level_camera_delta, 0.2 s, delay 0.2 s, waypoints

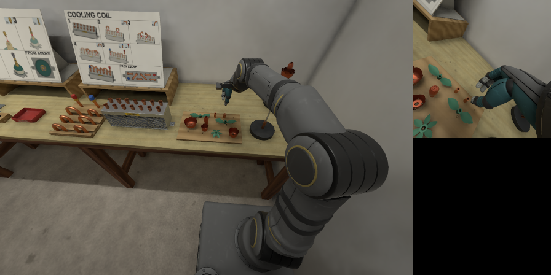R 79 409 512, -14 99 -1, -4 1 100, 19, tips 12 24 105, 20 55 105, 6 56 106. Camera 547, 0 79 61, 100 0 0

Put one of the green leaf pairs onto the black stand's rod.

R414551525501506492501t500500500
